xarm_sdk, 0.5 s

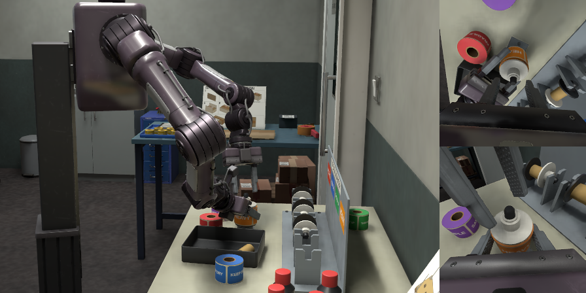R 428 -14 57, 66 55 -51, 64 -77 0, 66. L 426 -8 131, 0 -38 -93, 100 -1 0, 48. Base. Camera -69 -1638 614, 24 95 -20, 97 -25 0
right.set_servo_cartesian([427.7, -14.1, 57.5, 179.8, -59.2, 39.8])
right.set_gripper_position(514)
left.set_servo_cartesian([426.1, -8.2, 131.5, -179.9, 22.1, 89.6])
left.set_gripper_position(374)
base.move(0.0, 0.0, 0.0)

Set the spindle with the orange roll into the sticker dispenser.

right.set_servo_cartesian([428.4, -15.8, 85.5, 180.4, -59.1, 39.0])
right.set_gripper_position(437)
left.set_servo_cartesian([408.1, 60.0, 163.3, -180.2, 20.4, 89.6])
base.move(0.0, 0.1, 0.0)
